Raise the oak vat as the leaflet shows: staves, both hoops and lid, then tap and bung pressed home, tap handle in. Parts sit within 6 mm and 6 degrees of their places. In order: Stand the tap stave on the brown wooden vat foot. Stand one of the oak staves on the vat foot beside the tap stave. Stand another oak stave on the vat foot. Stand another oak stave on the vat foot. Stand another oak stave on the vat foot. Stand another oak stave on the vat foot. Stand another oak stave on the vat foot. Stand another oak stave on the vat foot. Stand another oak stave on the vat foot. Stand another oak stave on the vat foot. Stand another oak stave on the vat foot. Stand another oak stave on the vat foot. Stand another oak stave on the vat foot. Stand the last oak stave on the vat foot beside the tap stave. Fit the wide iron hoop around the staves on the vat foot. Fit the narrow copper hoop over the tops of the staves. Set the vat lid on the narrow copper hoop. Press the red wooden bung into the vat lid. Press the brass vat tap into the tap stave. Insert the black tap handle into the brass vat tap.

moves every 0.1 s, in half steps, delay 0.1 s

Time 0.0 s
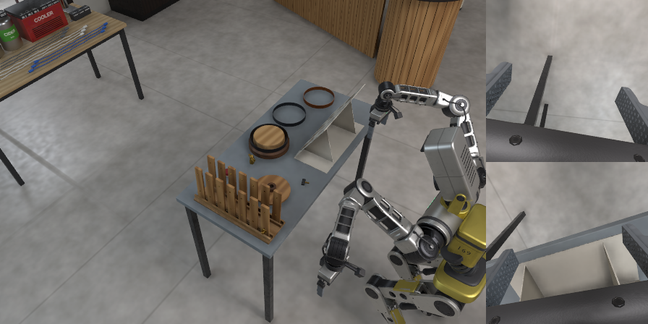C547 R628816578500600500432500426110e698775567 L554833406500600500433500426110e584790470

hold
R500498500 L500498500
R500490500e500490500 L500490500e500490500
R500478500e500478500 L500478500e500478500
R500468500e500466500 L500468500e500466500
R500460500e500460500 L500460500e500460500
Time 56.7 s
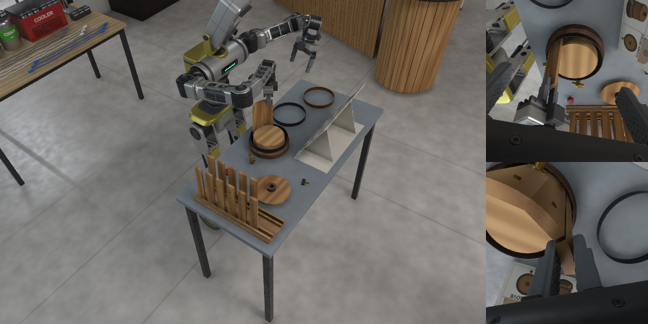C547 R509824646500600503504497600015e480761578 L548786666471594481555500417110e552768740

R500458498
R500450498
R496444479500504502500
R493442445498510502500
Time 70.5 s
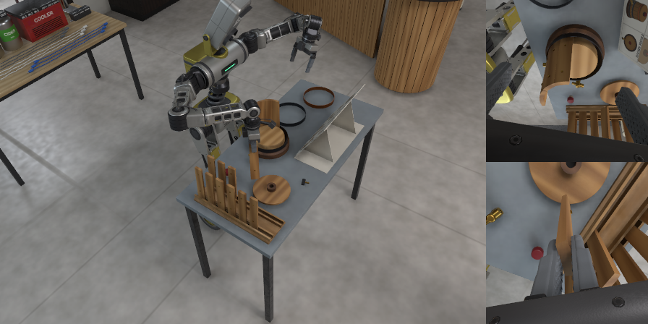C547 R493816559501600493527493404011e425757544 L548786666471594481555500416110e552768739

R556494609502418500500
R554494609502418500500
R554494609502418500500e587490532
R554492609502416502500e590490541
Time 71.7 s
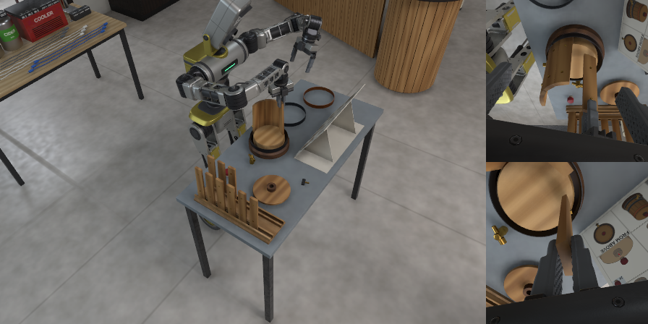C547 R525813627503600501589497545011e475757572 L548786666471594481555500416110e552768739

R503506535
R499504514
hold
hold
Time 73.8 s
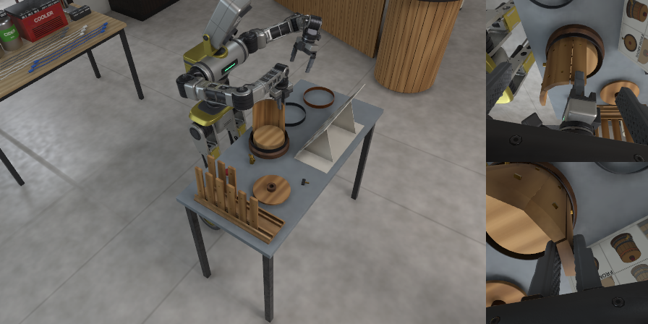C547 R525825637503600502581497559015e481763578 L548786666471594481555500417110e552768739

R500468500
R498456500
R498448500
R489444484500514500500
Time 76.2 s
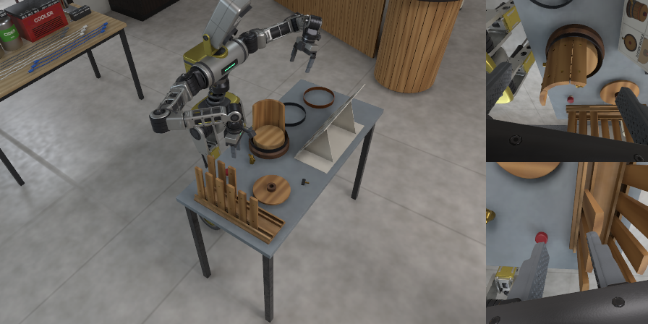C547 R469815545497600496463495407041e399762545 L548786666471594481555500417110e552768740

R485532474496528499500
R495520493498512500500
R500510500500504500500
hold
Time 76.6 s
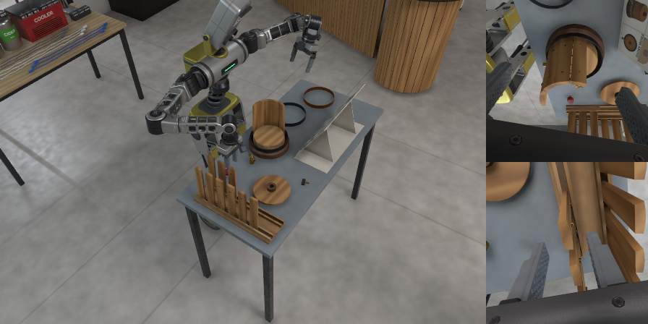C547 R465821538496600495441494420041e395764546 L548786666471594481555500417110e552768739

hold
hold
R500520498500498500497
R500542498500498500487
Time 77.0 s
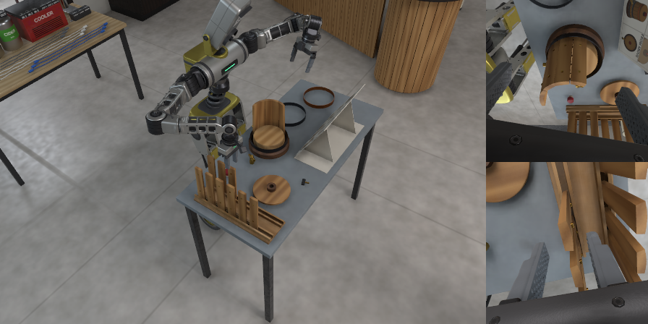C547 R465822538496600495441494420041e395764546 L548786666471594481555500417110e552768739

R498550498
R498544498500500500496
R498528498
R500514500498500500476
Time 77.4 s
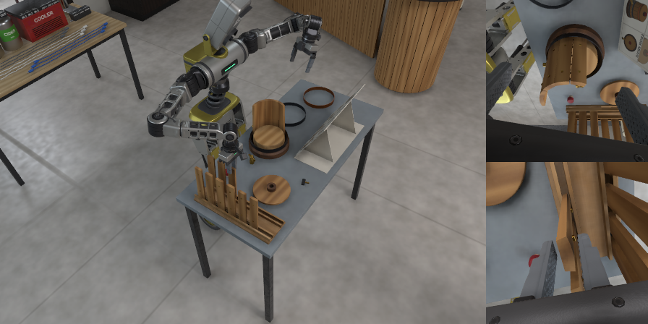C547 R465832538496600495441494419024e396766546 L548786666471594481555500416110e552768739

R500504500
R500502500500500500500
hold
hold
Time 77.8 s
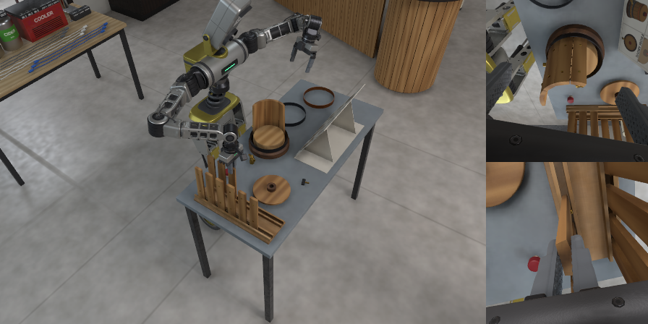C547 R465832538496600494441493419011e396767545 L548786666471594481555500416110e552768739

R500492500
R500480500
R502456502500492500500
R508436512500482500500
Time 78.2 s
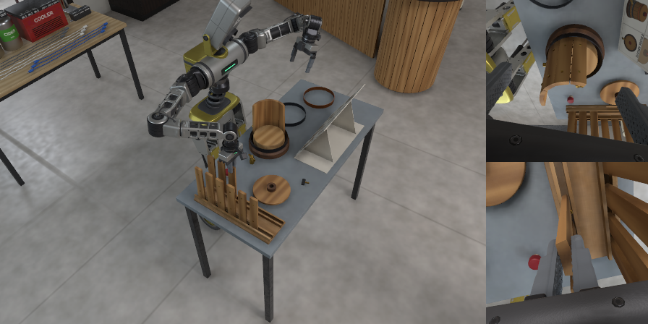C547 R465828538496600494443493418011e396766546 L548786666471594481555500417110e552768739

R531438541500460500500
R551452570500440502500e549470491
R565470584500430502500e565466491
R567482591502430502500
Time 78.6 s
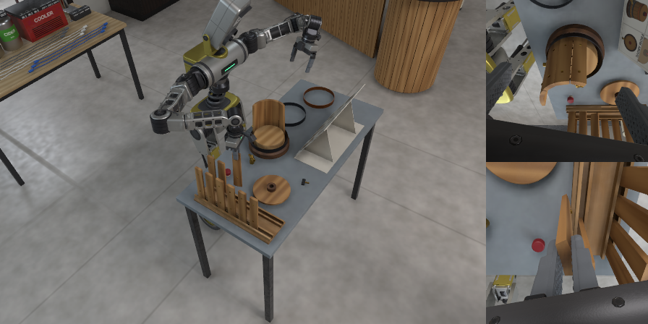C547 R473818548497600493472493404011e401762545 L548786666471594481555500417110e552768739

R567490593502430500500
R567492591502430500500
R567494591502428500500
R567494593502430500500
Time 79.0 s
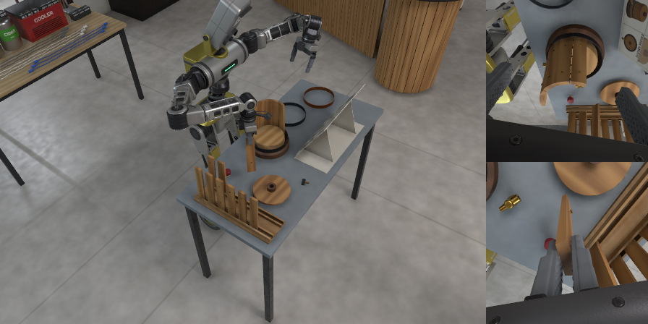C547 R489815570500600493532493405011e424756544 L548786666471594481555500416110e552768739

R569494593502430500500e598482522
R569492593502430500500
R567492591502430500500
R567494593502430500500
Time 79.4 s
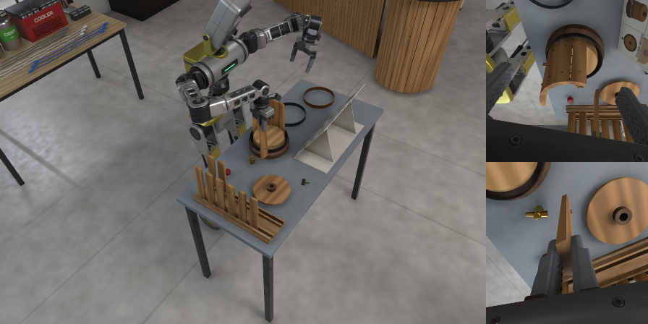C547 R502814588502600495571495429011e440753548 L548786666472594481555500416110e552768739

R567494593502430500500
R567494593502430500500
R565496595502430500500
R561500594502430500500e576506566
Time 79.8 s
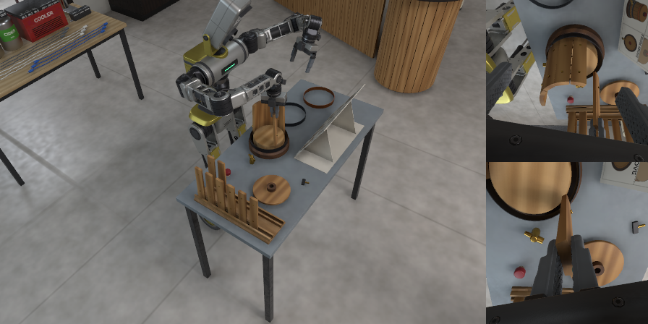C547 R519813610503600498598497481011e465755562 L548786666472594481555500416110e552768739

R554504586502438500500e563504564
R545506572502450500500
R529508551502470498500
R514506529
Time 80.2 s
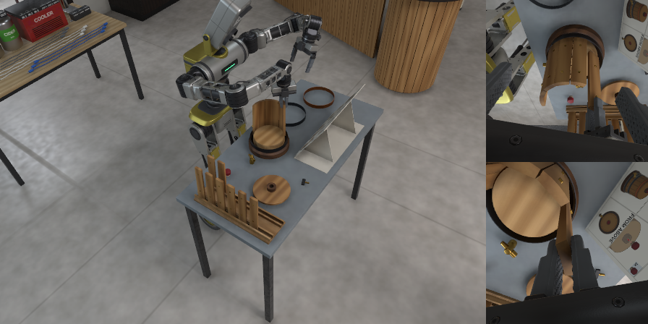C547 R528814626503600500598497518011e476756574 L548786666471594481555500416110e552768739

R506502511
hold
hold
hold
R500508502
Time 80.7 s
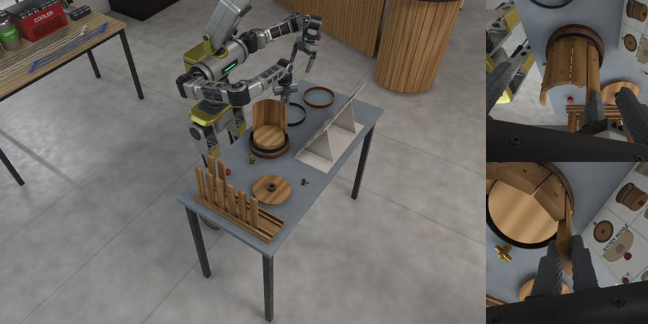C547 R529814628503600501598496518011e477756575 L548786666471594481555500416110e552768739

R499518506
R497530505
R498536502
R500536500
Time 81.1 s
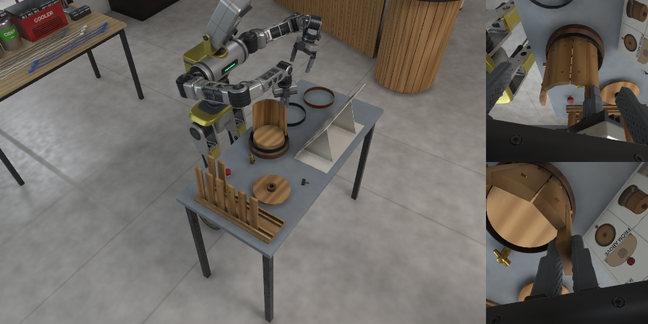C547 R529820629503600501598496518011e478759575 L548786666471594481555500417110e552768739

R500532500
R500522500
R500512500
hold
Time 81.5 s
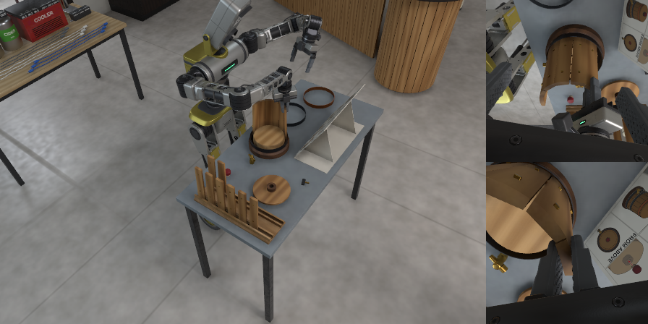C547 R529825629503600501598496518011e478762575 L548786666471594481555500417110e552768739

hold
R500502500500500500510
R500502500500500500504
hold
hold
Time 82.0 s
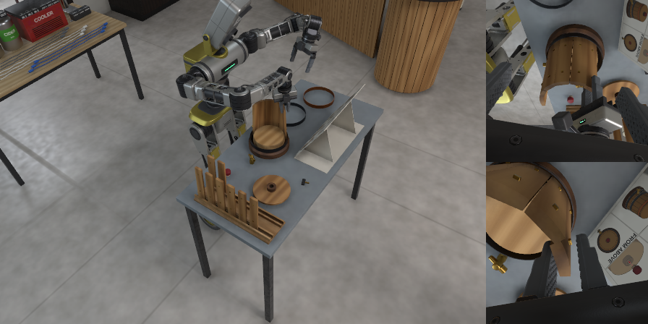C547 R529825629504600501598496518015e478762575 L548786666471594481555500417110e552768739

R500500498
R500496498
R500488500
R500472500
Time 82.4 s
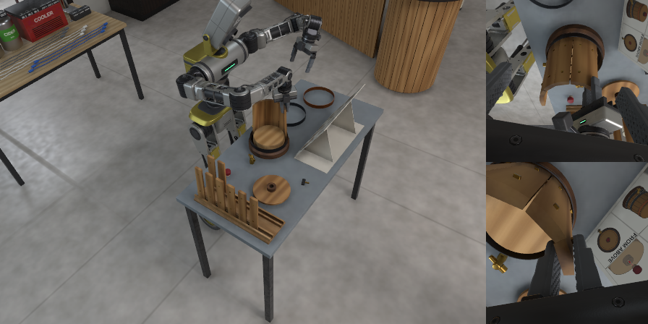C547 R529825628503600501598496518015e478761575 L548786666471594481555500417110e552768739

R498460500
R498450500
R493444496500504502500
R473442472500528502500
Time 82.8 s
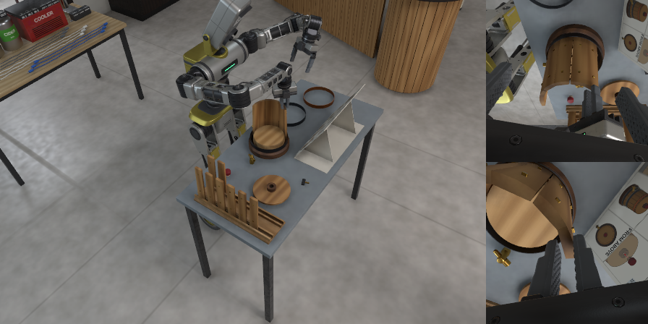C547 R529817628504600501598496518015e478758575 L548786666471594481555500417110e552768739

R450448445500554502506
R430468423500568502500
R422490413500572502509
R418502410500572502500e408488428
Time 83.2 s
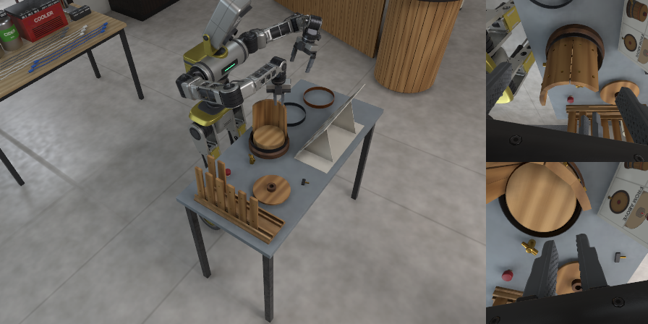C547 R517807616503600499598497478026e463751562 L548786666471594481555500416110e552768739

R416508410499572504505e401492435
R416510410499572504500e395498442
R417510408500574502505
R419510408498574502500
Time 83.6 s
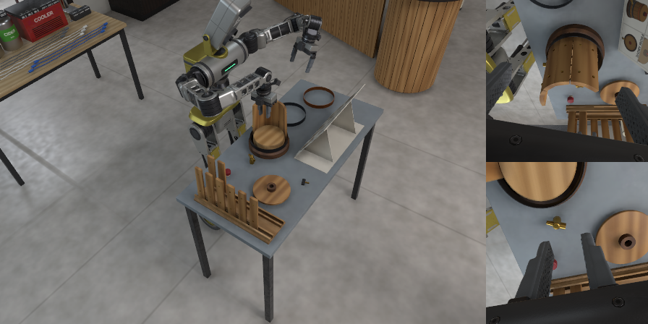C547 R499808597501600498573498431036e440750549 L548786666471594481555500417110e552768739

R418510410498572502505
R418510410498572502500
R416510410498572502500
R418510410496572501500e386522499
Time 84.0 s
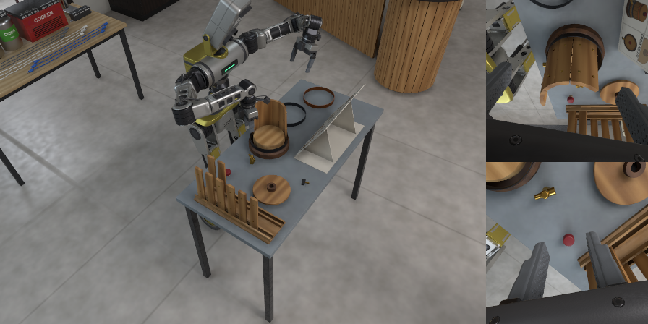C547 R481810577500600497526498404041e414755544 L548786666471594481555500417110e552768739

R419510408496572501500
R419514408496572501500
R420520410496570501500
R432532423496564501500
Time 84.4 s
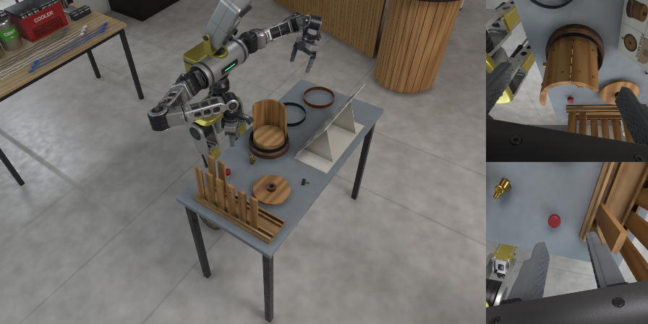C547 R465812560498600496479496402041e396761546 L548786666471594481555500417110e552768739

R445540440496554501500
R467538463496536501500
R487530483498518500500
R499516496
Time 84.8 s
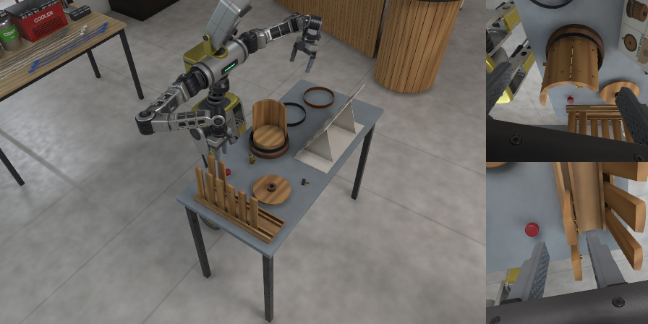C547 R453819548496600495443494418041e383768550 L548786666471594481555500417110e552768739

R500506500500502500500
hold
hold
R500520498500500502497
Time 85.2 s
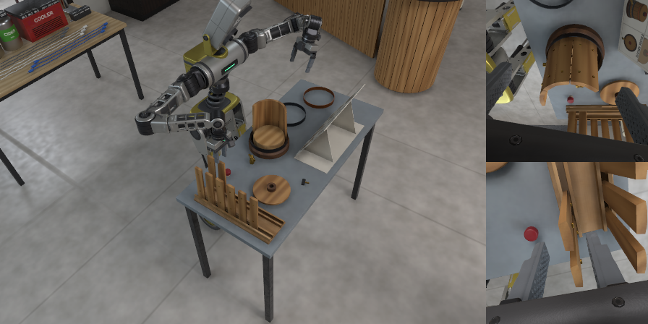C547 R453822547496600495441494420041e383768551 L548786666471594481555500417110e552768739

R498542498
R498550498498500500491
R498544498498500500487
R498528498
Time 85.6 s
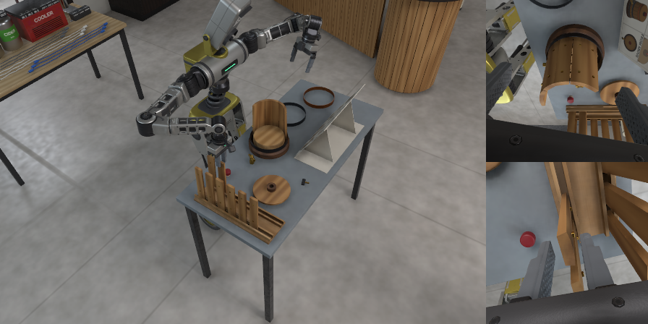C547 R453830547495600494441493420024e383769550 L548786666471594481555500416110e552768739

R498514500500500500476
R500504500
hold
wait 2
R500492500
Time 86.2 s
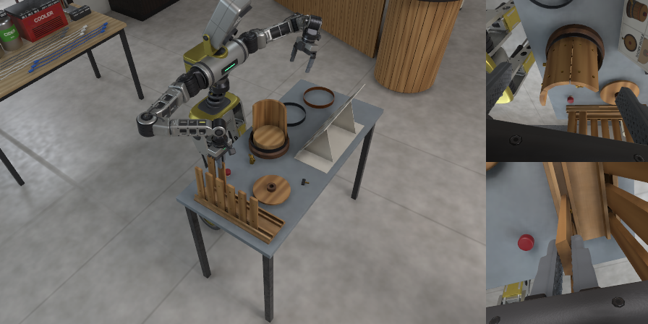C547 R453832547495600494441493420011e384770550 L548786666471594481555500416110e552768739

R500478500500498500500
R504454503500492500500
R512436511500482500500
R540438537500462500500e540468486
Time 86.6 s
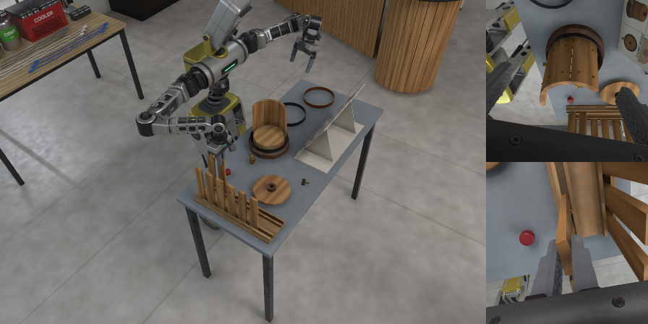C547 R454824547496600494446493416011e384769550 L548786666471594481555500417110e552768739

R567452562502444500500
R584468578502438502500
R587482583502436502500
R587490583502436500500
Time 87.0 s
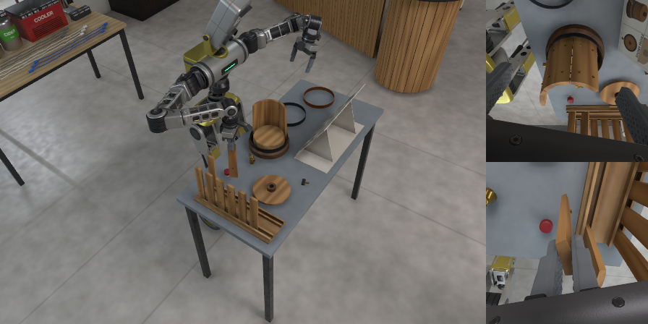C547 R470816563497600493487493401011e403760545 L548786666471594481555500417110e552768739

R587492583502436498500e613468496
R589494583502436500500e621466508
R591492584502436500500
R589492583502436498500
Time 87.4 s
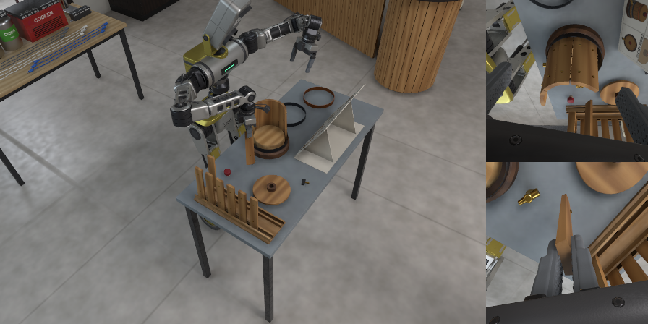C547 R487815578499600493529494405011e422754545 L548786666472594481555500416110e552768739

R587492583502436498500
R589492583502436500500
R589492583504434501500
R589496585504434499500e598502559
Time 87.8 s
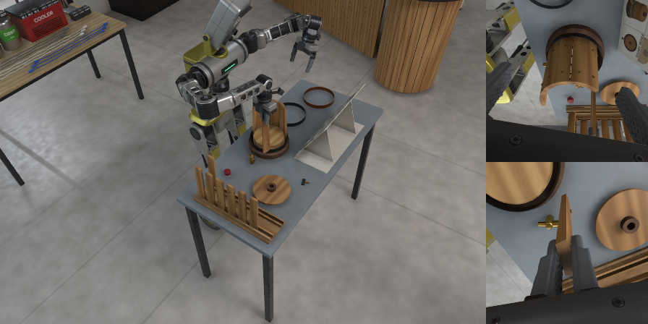C547 R506813596501600495570496429011e447752552 L548786666472594481555500416110e552768739

R585498583502438498500e589504563
R576504577502444498500e579510563
R564508566502454498500
R542508543502474498500
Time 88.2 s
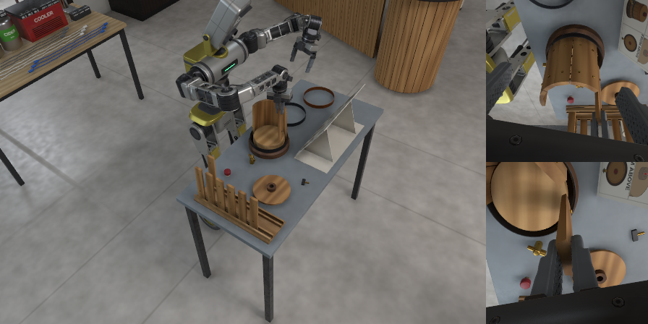C547 R525814615502600499595497470011e470754568 L548786666471594481555500416110e552768739

R524506523
R511504508
hold
R500500498500500500500
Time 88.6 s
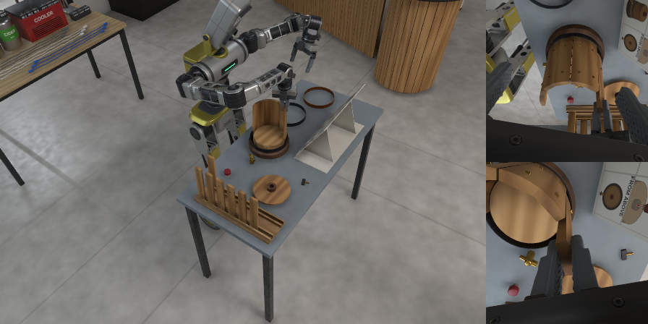C547 R528815619503600499596497473011e473755570 L548786666471594481555500416110e552768739

hold
hold
R502508502
R501518506
R501530504
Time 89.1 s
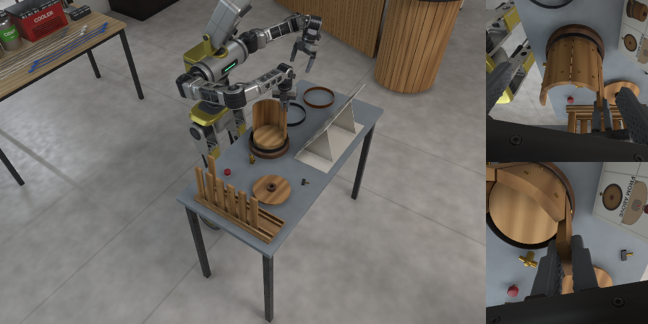C547 R528816619503600499596497473011e473756571 L548786666471594481555500416110e552768739

R500536502
R500534500
R500530500
R500522500
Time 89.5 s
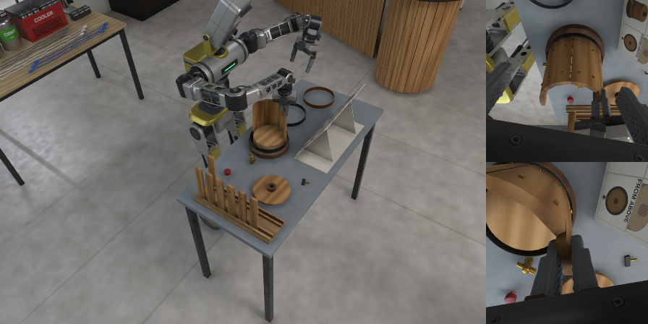C547 R529823619503600499596497473011e474759571 L548786666471594481555500417110e552768739

R500514500
hold
hold
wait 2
R500502500500500500510
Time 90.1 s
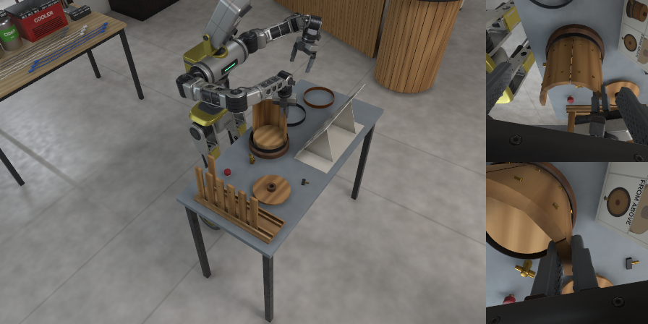C547 R529825619503600499596497473011e475761571 L548786666471594481555500416110e552768739

R500502500500500500504
hold
hold
R500496500
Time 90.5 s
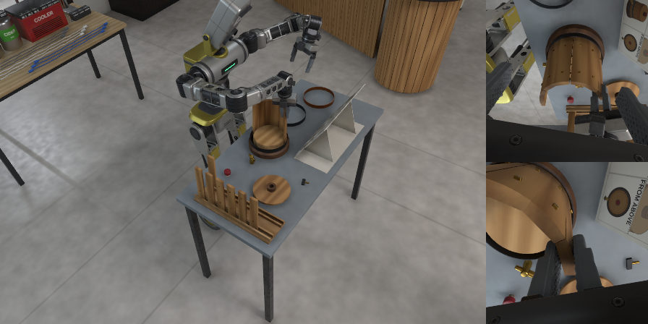C547 R529826619503600499596497473015e475761571 L548786666471594481555500417110e552768739

R500490500
R500480500
R498468500
R498458500
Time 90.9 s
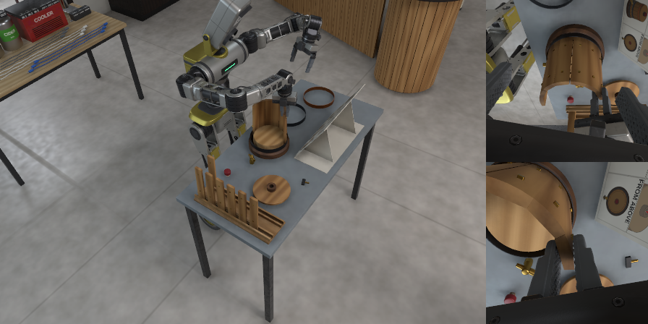C547 R528821619503600499596497473015e474759571 L548786666471594481555500417110e552768739

R498450502
R486444491500510500500
R461442472500530502500
R434454452500548502506
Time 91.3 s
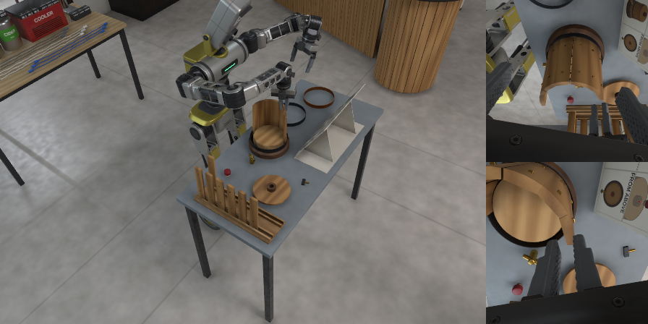C547 R524810617503600499593497464015e470753568 L548786666471594481555500416110e552768740

R415476438500556502500
R404494430500558502504e407482434
R402504427500560502500e400488439
R402510429500560502505e395498444
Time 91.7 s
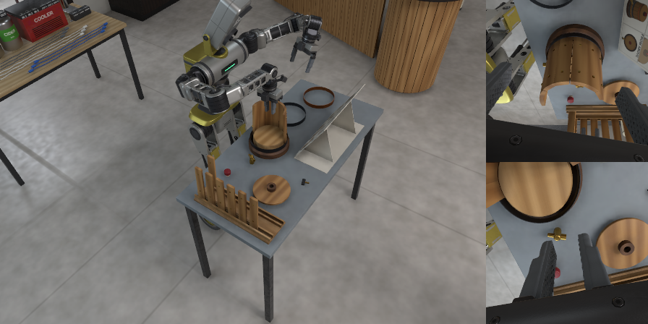C547 R505807603502600498570497428025e451749555 L548786666471594481555500417110e552768739

R402510429500560502500e391504452
R402510427500560502505e386510461
R402510427498560502500e380514470
R402512427498560502505
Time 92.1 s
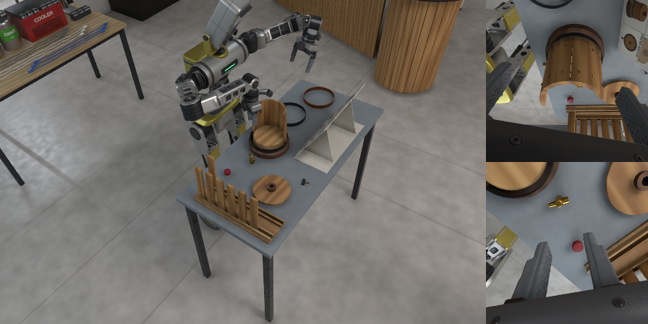C547 R484809587501600497532497405035e426751546 L548786666471594481555500416110e552768739

R402510427498560502500
R402510427498558502500
R402512427498558502500
R402514427498560502500
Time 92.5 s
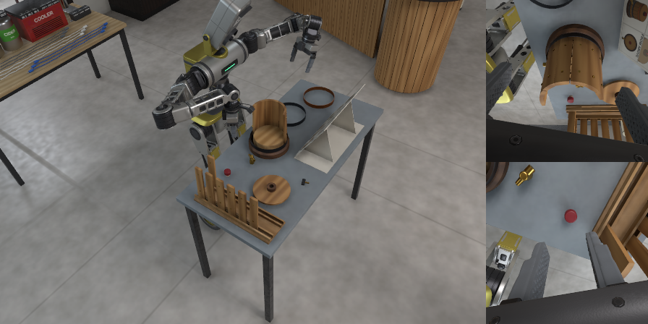C547 R463811572499600496489496401040e397759546 L548786666471594481555500417110e552768739

R404518428498560502500
R411526433496556501500
R426538444495550503500
R449540461497538504500
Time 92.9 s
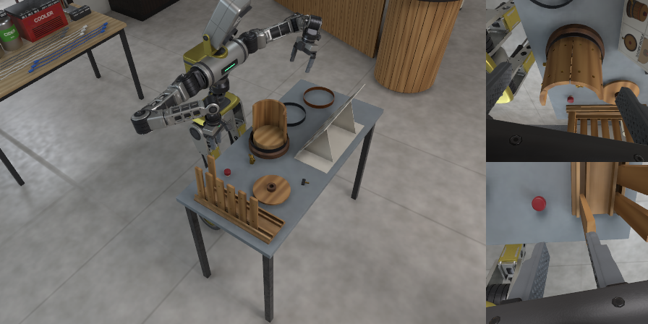C547 R445816559497600495450494414040e375771555 L548786666471594481555500417110e552768739

R473534480498522502500
R491524492498510500500
hold
hold
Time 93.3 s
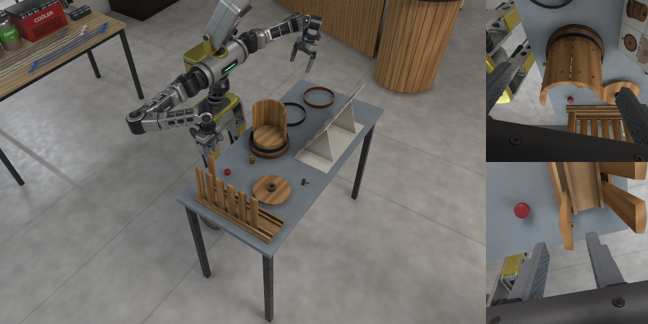C547 R441822556496600495441493420040e371773558 L548786666471594481555500417110e552768739

hold
R500522498500500500497
R499542496500500502488
R499550496
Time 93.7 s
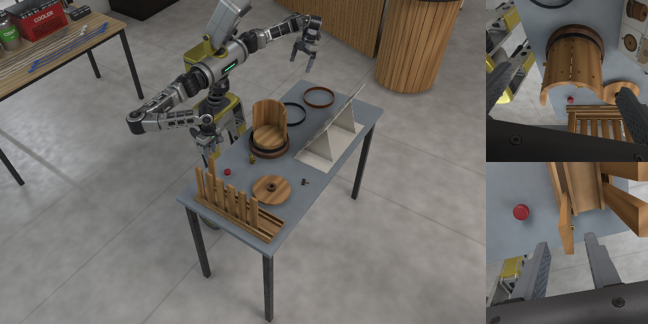C547 R441826556496600495441493420028e371773558 L548786666471594481555500416110e552768739

R498544498500498500496
R498528498
R500512498500500500476
R500504500
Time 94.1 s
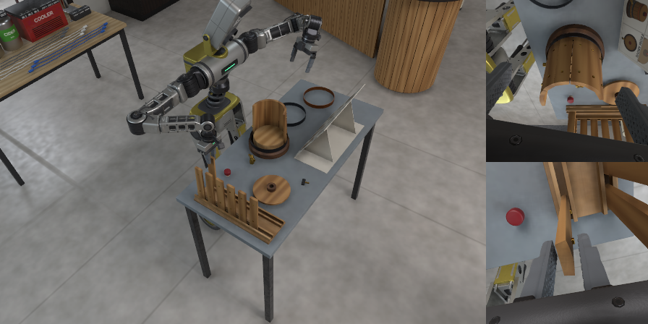C547 R441832555496600494441493419012e371774558 L548786666471594481555500416110e552768739

hold
hold
R500500500
R500492500
R500478500
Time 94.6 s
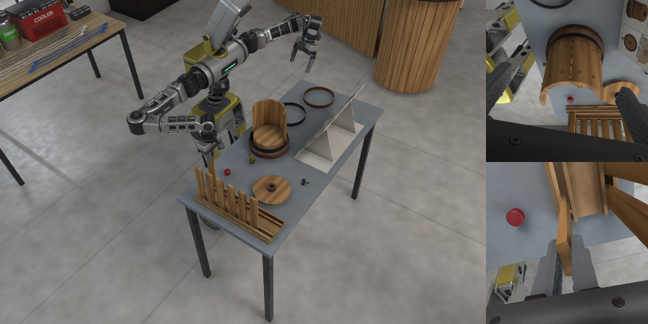C547 R441832555495600495441493419011e371774558 L548786666471594481555500416110e552768739

R505450505500492500500
R518432512500482500500
R552436535500466500500
R587454556502452500500e597446446
